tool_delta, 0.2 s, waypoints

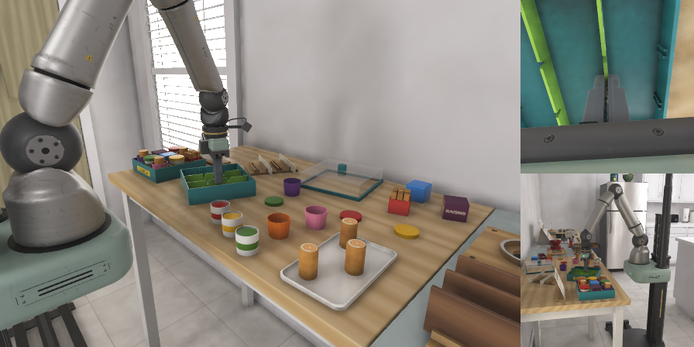R -123 295 848, 0 100 0, 33 0 -94, 2. Base. Camera 339, 0 31 95, 100 1 0

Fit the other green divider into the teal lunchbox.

R500500500500500500513 B500500500
